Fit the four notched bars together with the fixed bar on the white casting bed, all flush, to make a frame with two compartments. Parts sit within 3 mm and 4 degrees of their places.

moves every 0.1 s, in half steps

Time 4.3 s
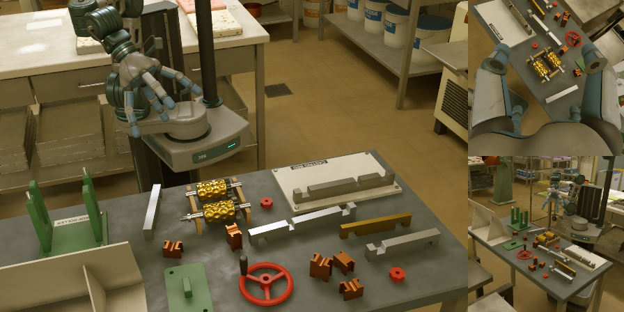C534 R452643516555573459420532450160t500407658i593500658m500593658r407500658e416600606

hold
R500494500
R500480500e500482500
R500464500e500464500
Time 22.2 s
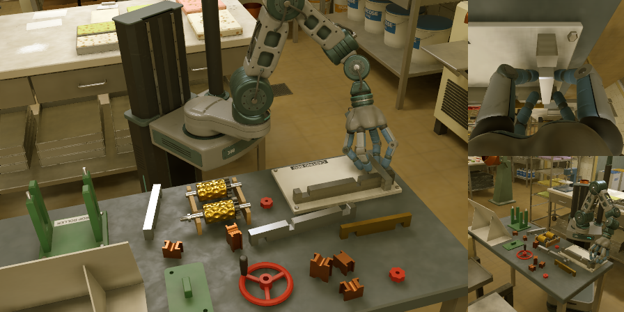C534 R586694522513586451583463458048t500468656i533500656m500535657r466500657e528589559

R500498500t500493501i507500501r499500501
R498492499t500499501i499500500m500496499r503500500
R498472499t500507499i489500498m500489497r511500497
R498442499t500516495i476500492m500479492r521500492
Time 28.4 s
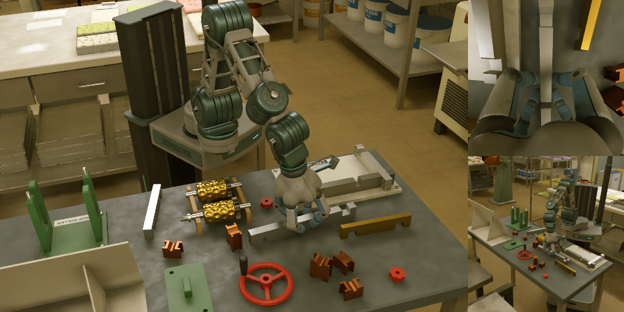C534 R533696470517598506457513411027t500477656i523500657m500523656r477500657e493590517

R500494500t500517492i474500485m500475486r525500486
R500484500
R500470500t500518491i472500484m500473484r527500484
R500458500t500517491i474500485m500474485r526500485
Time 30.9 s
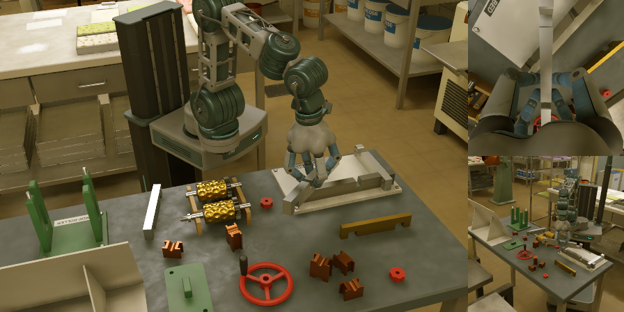C534 R540673484510599501525499403026t500477656i523500657m500523656r477500657e487586533

R510488525494462504500
R511488523494464504500
R511488523497464503500
R510488525497462503500
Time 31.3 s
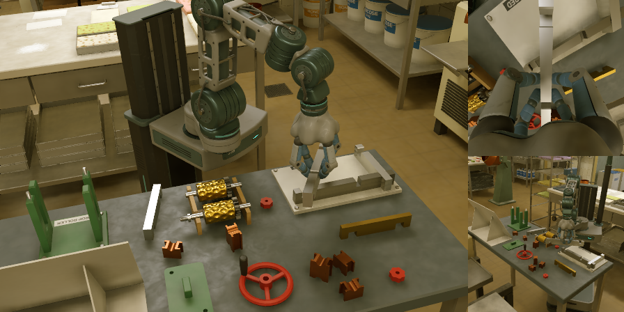C534 R543671489507600500551496414026t500477656i523500657m500523656r477500657e487586536

R510490525497462503500
R509490527496462505500
R507492526498464506500
R509492527499464504500
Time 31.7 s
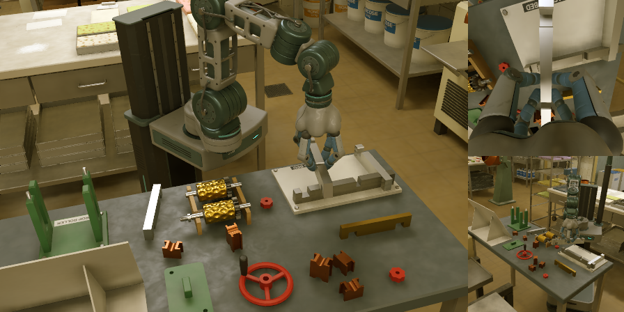C534 R544670494504600499574496432026t500477656i523500657m500523656r477500657e487586538

R510492525499462504500
R508494524498462506500
R510494525498462506500
R509496527499462504500
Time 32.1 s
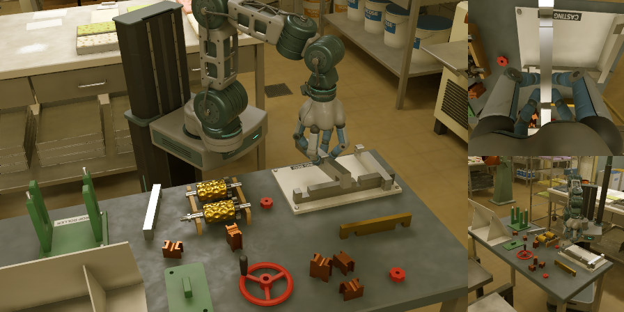C534 R546669500501600499590499456026t500477656i523500657m500523656r477500657e487585539

R509496527499462504500
R507496526499464504500
R509498527499464504500
R507498526501462504500
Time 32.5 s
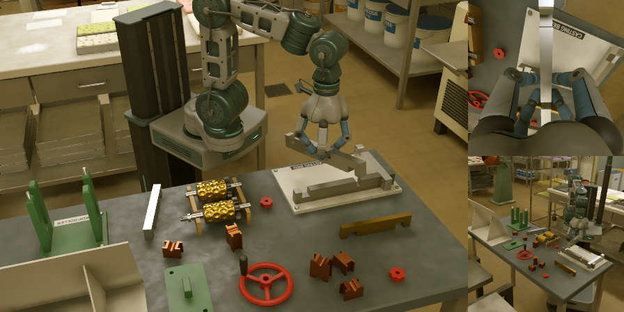C534 R548669505499600497599501483026t500477656i523500657m500523656r477500657e487585540

R509500527501462504500
R509500527501462504500
R509502527500464506500
R508502524500464506500
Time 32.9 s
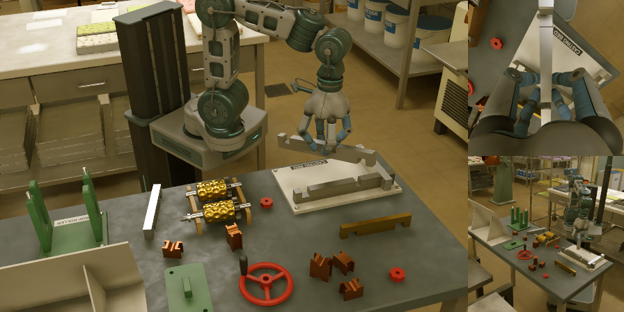C534 R550669511495600497599505511026t500477656i523500657m500523656r477500656e489585540

R508504524502462505500
R507504526502462505500
R507506526502464507500
R510506525502464507500
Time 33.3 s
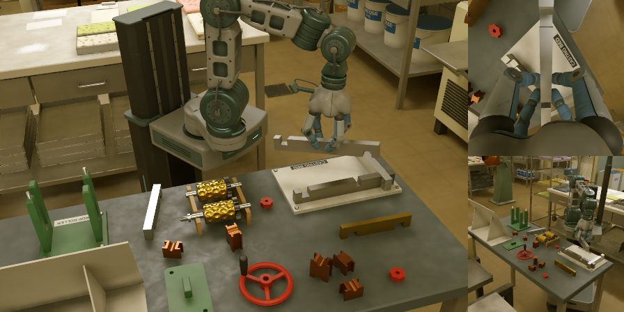C534 R552671516492600496592509539026t500477656i523500657m500523656r477500657e492586540

R508508524504462506500
R506508524504462506500t500523488
R507510522504464506500
R509510522504464508500
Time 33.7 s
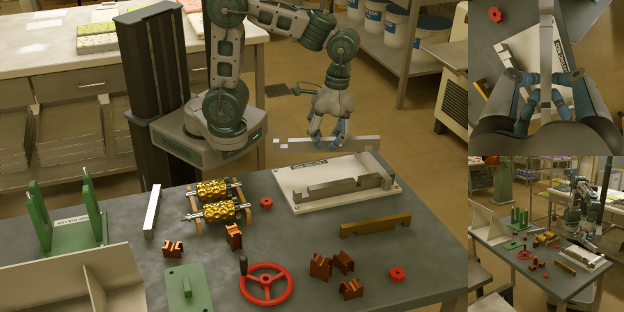C534 R554674521488599496577511563026t500477656i523500657m500523656r477500657e495586540

R509512522504462508500
R508516524504464506500
R509526527504468506500
R511532529504474506500
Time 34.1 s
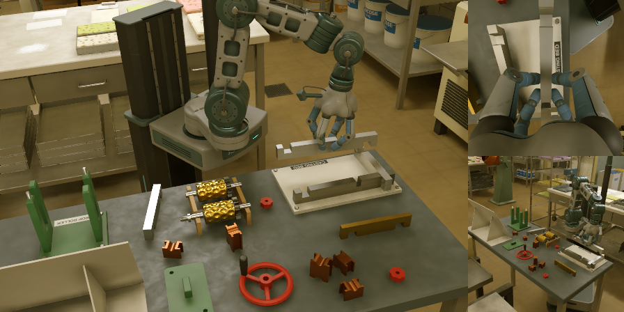C534 R555678527484599496557513581026t500477656i523500657m500523656r477500657e500586541

R509526522503484503500
R503514510
R499504502
hold
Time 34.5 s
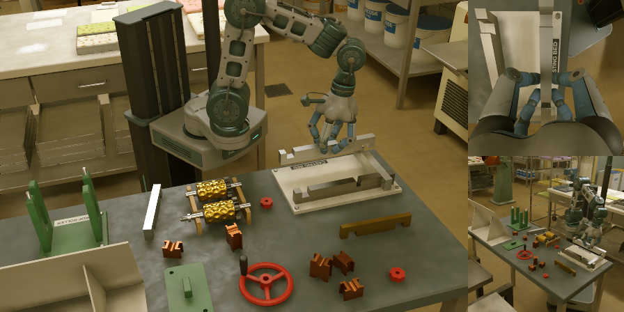C534 R557683530483598496550513585026t500477656i523500657m500523656r477500657e504587541

hold
hold
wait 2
R498502499
R498506499
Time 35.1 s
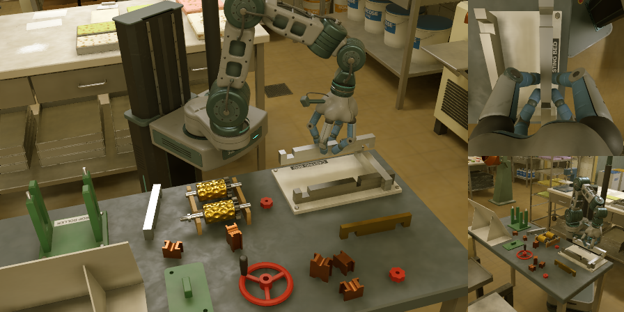C534 R556683530483598496551512585026t500477656i523500657m500523656r477500657e504587541

R498510499t500522488r536499476
R500512500
R500514500
R500516500
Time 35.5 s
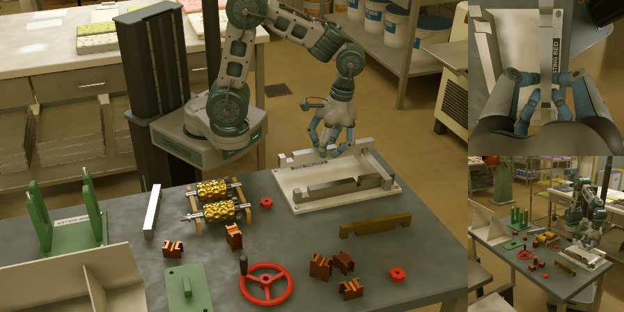C534 R556686530483598496550512585026t500477656i523500657m500523656r477500656e505587541

R500516500
R499514502
R500514500
R500514500
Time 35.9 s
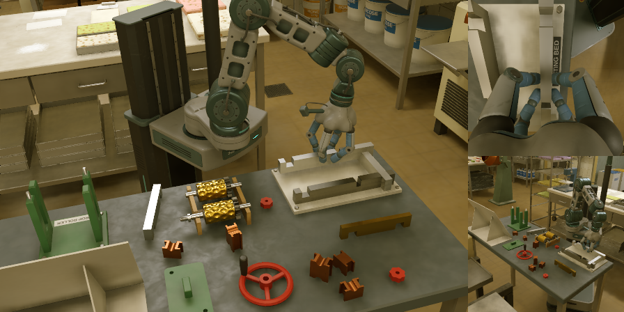C534 R556690530483598496551513585026t500477656i523500657m500523656r477500656e507588541

R500512500
R497510501
R497508501
R500506500
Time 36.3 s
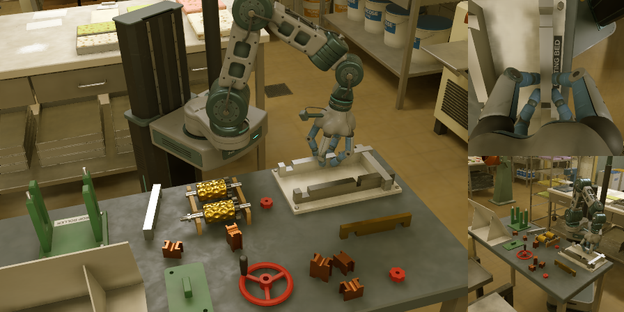C534 R556693530483598496551512585026t500477656i523500657m500523656r477500656e508588540

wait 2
R500504500t500512495i480500490m500481490r519500490
Rt500501500i501500500m500500501r501500500
Rt500498500i502500500m500502500r498500500
Rt500496500i504500500m500504500r496500500
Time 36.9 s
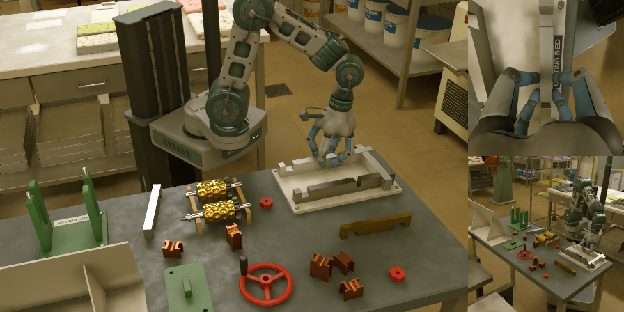C534 R556693530483598496551512585031t500475657i525500657m500525657r475500657e509588540

Rt500493500i507500500m500507500r493500500
Rt500492500i508500500m500508500r492500500
Rr493500500
Ri503500500m500503500r497500500
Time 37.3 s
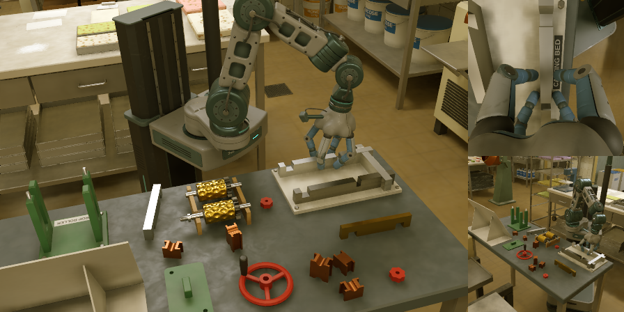C534 R556694530483598496551512585046t500467657i533500657m500533657r467500657e509588540

R500496500t500500501
R500488500
R501468498
R503442492
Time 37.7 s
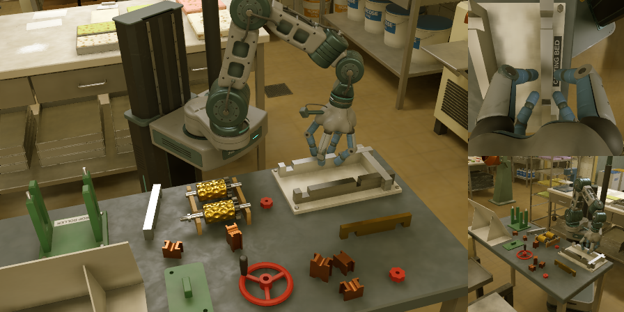C534 R556689529483598496550512585046t500467658i533500657m500533657r467500657e507588541

R511430470500500494500
R520436439498500482500
R527450414498500471500
R531462403497500467500
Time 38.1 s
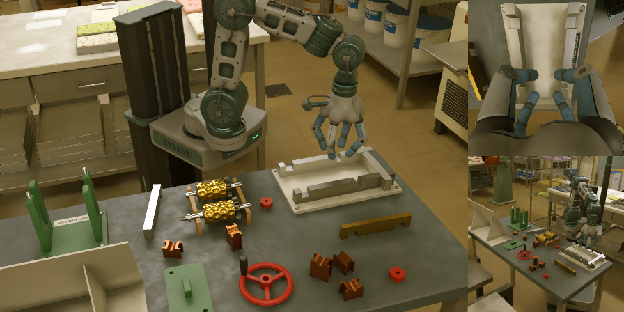C534 R561676515498600495552505585046t500467658i533500657m500533657r467500657e499586539

R533472399498502470500
R536482396500502472500
R537494394503502475500
R535502393504502476500
